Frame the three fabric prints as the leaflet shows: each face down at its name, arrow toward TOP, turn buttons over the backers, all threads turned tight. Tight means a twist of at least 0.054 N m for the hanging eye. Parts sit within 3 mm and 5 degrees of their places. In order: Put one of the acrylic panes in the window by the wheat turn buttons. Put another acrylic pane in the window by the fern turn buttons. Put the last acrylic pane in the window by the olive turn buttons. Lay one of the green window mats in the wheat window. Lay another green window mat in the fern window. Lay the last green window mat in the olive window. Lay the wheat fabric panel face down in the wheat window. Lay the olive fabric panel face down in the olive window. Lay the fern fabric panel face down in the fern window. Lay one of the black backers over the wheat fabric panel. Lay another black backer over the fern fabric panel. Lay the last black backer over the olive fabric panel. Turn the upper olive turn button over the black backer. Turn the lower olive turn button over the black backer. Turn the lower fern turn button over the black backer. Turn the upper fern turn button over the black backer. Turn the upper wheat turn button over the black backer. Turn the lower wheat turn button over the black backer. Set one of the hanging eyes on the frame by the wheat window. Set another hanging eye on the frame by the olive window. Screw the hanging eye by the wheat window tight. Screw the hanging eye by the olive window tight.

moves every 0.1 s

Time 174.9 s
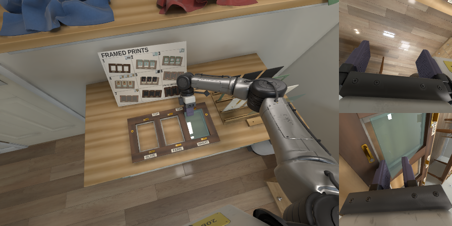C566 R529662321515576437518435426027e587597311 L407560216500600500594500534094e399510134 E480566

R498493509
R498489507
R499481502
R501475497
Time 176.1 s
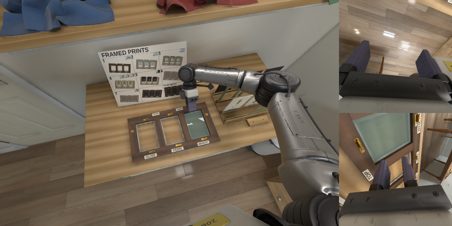C566 R530648321515578439518437424027e592590312 L407559216500600500594500534094e400510134 E480566

R528477501508500502500
R537469501511500503500
R543464501513500503500
R545464501514500503500
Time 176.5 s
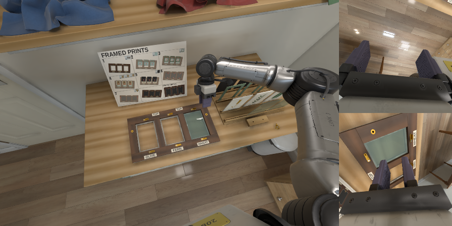C566 R547634322511588454520452415027e610582307 L407560216500600500594500534094e399510134 E480566

R547465501514500503500
R549470501514500503500
R552480501513500503500
R556490500513500504500
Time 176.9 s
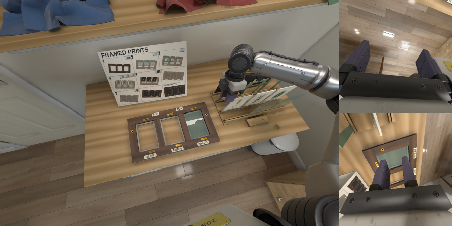C566 R568623322506596473522472407027e631573293 L407560216500600500594500534094e399510134 E480566

R559497500514500504500
R560500500514500503500
R560501501513500503500
R560501501512500503500
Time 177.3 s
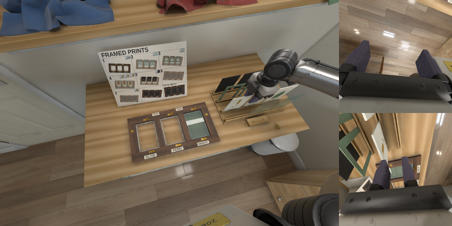C566 R594623322501600493523493403027e649567271 L407559216500600500594500534094e399510134 E480566

R558501500509500501500
R553501499505500500500
R541501499502500500500e510494474
R527500499e506499485
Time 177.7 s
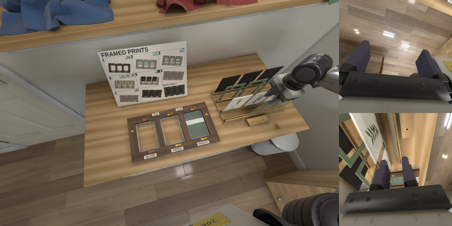C566 R615623322500600500523500403027e656562254 L407559216500600500594500534094e399510134 E480566

R512500500
hold
R500500500500500500500
hold
R500501500
R499508500
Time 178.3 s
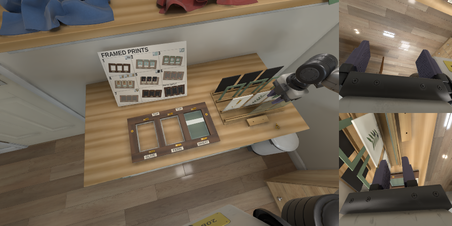C566 R617623322500600500523500403027e657562252 L407559216500600500594500534094e399510134 E480566

R499517500
R500523500
R500524500
R499520500
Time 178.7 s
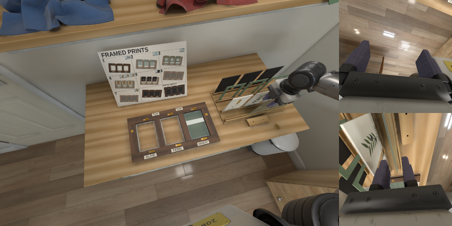C566 R617632322500600500523500403027e656563254 L407559216500600500594500534094e399510134 E480566

R500514500500500500474
R500507500
hold
hold
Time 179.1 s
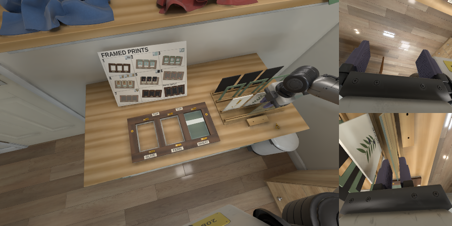C566 R616636322500600500523500403013e656563256 L407559216500600500594500534094e399510134 E480566

hold
hold
hold
hold
R500499500
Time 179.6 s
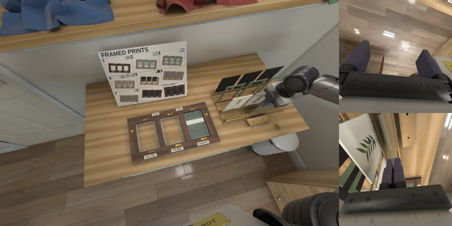C566 R616636322500600500523500403002e656563256 L407559216500600500594500534094e399510134 E480566

R500495500
R500489500
R497482499
R491477498
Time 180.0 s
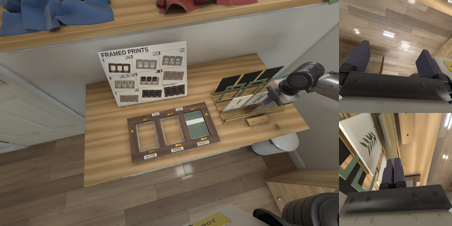C566 R615630322500600500523500403002e656563254 L407559216500600500594500534094e399510134 E480566

R476480495
R461487491
R448495489499500500500
R442500488497500499500
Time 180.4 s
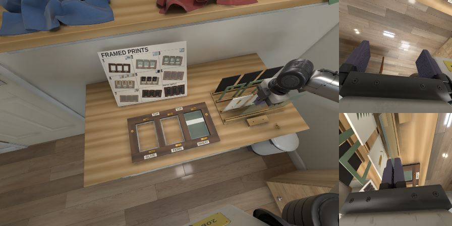C566 R597625318501600499523499403002e654564259 L407559216500600500594500534094e399510134 E480566

R439503489493500498500
R438504489490500497500e472515552
R438505490489501497500e464513555
R438505491488501496500
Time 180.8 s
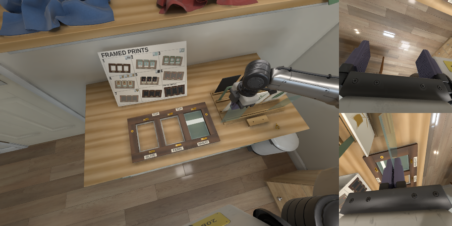C566 R571627313505599485522484404002e643570280 L407559216500600500594500534094e399510134 E480566

R439505491488500496500
R438505491488500497500
R439504490488500497500
R439504490488500496500
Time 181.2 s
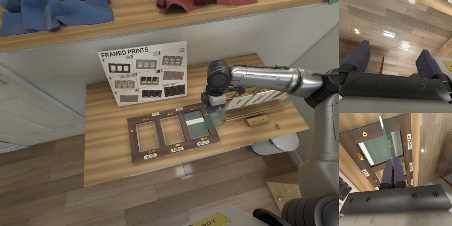C566 R544629309511594467520465408002e621577301 L407559216500600500594500534094e399510134 E480566

R438504491488501496500e439513533
R439505491488501496500e439511527
R439504491488500497500e436511522
R439505490488500497500
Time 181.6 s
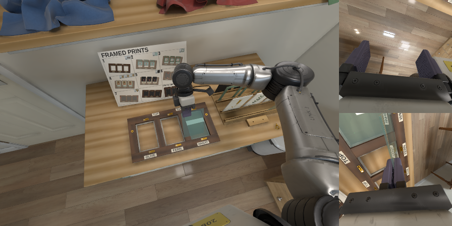C566 R517631305516585450517448416002e594582314 L407560216500600500594500534094e399510134 E480566

R442505491489500496500
R448507492490500497500
R462510495493501498500
R478513497496501499500
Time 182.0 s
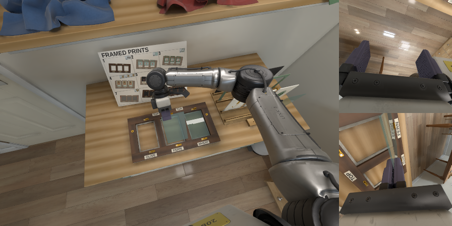C566 R498635302519577440514437424002e570588316 L407559216500600500594500534094e400510134 E480566

R491513499498500499500
R498509500499500500500
R500505500
hold
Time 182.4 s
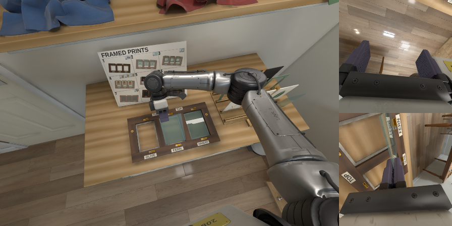C566 R496638302520576438514436425002e567591315 L407559216500600500594500534094e399510134 E480566

hold
hold
R501506500
R501511500
R499509500
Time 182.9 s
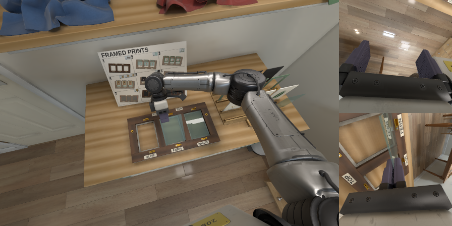C566 R497641302519576438514436425002e567592315 L407559216500600500594500534094e399510134 E480566

R498503500
R501501500500500503500
R505501500499500506500
R505504500499500505500
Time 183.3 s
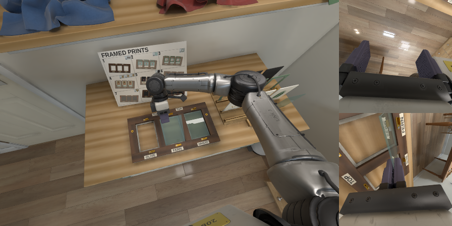C566 R497642302516577438517436425002e569593315 L407559216500600500594500534094e399510134 E480566

R503507500499500502525
R500505500
hold
hold
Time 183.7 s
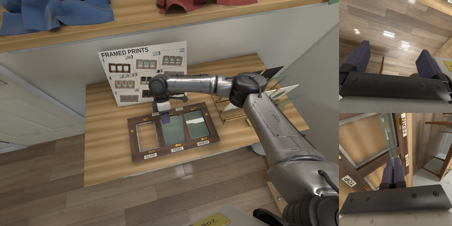C566 R498644302515577437518436426002e570595314 L407559216500600500594500534094e399510134 E480566

hold
hold
hold
hold
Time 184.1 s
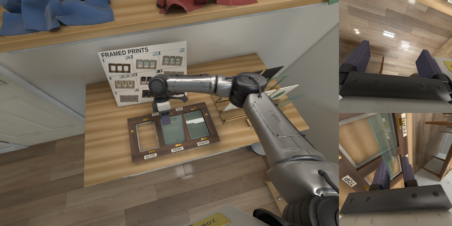C566 R498644302515577437518436426027e570595314 L407559216500600500594500534094e399510134 E480566

R500502501
R498513508e494500500
R497525515e488506498
R496530517
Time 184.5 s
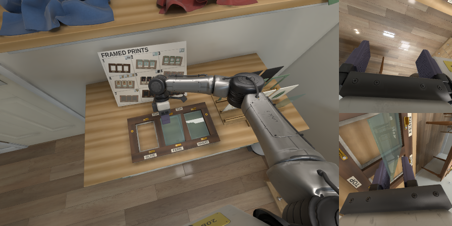C566 R497649305515577437518436426027e567596314 L407560216500600500594500534094e399510134 E480566

R497531513
R498528510
R498524508
R498514508
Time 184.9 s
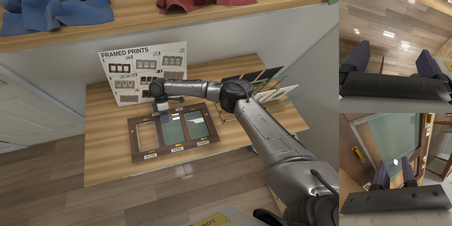C566 R496661310515576437518435426027e562601311 L407560216500600500594500534094e399510134 E480566

R498505509
R497498510
R497496510
R498493509
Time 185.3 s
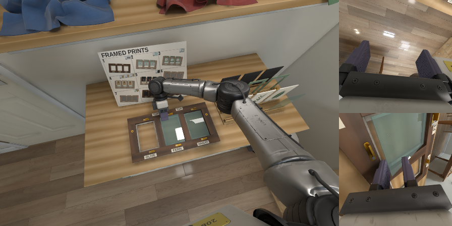C566 R495662314515577437518436426027e559601311 L407560216500600500594500534094e399510134 E480566

R499489507
R500481502
R501475497e507486507
R502477494
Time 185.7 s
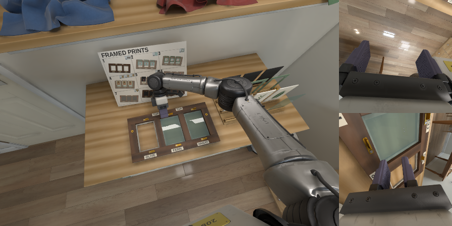C566 R495654315515577438518436425027e560597313 L407560216500600500594500534094e399510134 E480566

R502482493
R501490495
R500496498
hold
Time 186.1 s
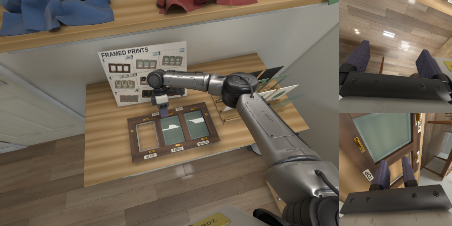C566 R495649314515577438518436425027e563595314 L407560216500600500594500534094e399510134 E480566

hold
R508498501501500500500
R519494502503500501500
R535488504506500501500
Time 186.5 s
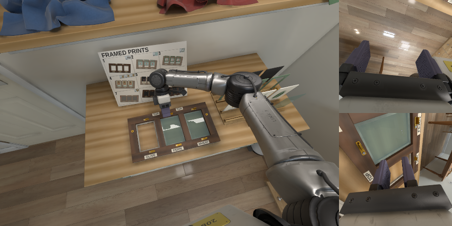C566 R499648314514578439518437424027e567594315 L407559216500600500594500534094e400510134 E480566

R548484506507500501500
R556482507508500502500e560481497
R559482506509500502500e563479492
R560481506509500502500e562479487
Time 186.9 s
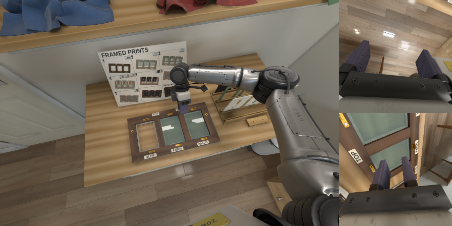C566 R522641316512585449520448417027e592587313 L407560216500600500594500534094e399510134 E480566

R559480506509500502500e558480483
R559480507509500502500e557480478
R559481507509500502500e555482473
R559483507509499502500e553481469
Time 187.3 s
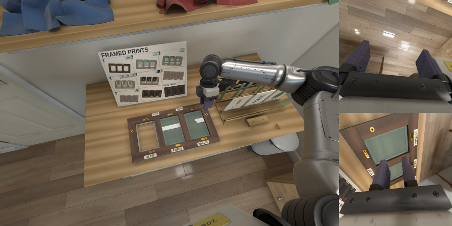C566 R547632319509592462521461410027e617578304 L407559216500600500594500534094e399510134 E480566

R559486506508499502500
R559491506508500502500
R560496507509500502500
R561499507509500502500
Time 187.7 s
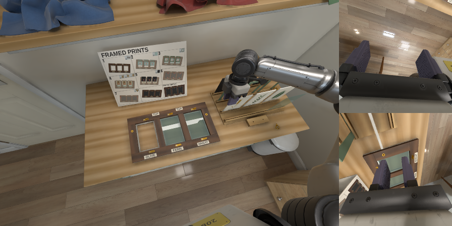C566 R573628322506597475523474406027e637572288 L407559216500600500594500534094e399510134 E480566

R563500507509500501500
R563501507509500502500
R562501507510500502500
R562501507510500502500
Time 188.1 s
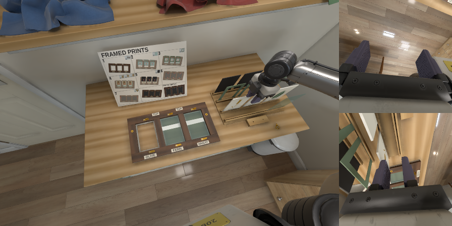C566 R600628325502599488523488403027e650567269 L407559216500600500594500534094e399510134 E480566

R562501507509500502500
R562501507507500501500
R563500506505500501500
R560500505
